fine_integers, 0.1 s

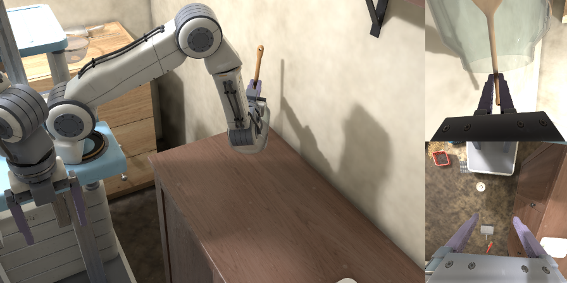R 550 87 249, 0 0 -100, 0 100 0, 80. L 216 711 198, -77 63 -1, -63 -77 4, 10. Camera 1107 104 825, -70 36 -62, 46 89 0
55021,8658,24899,-12,31416,2,8000,21645,71148,19773,-18291,6905,18420,1003

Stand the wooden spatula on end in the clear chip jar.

55019,8653,24896,-10,31414,-4,8000,21581,71204,18920,-18292,6921,18412,0
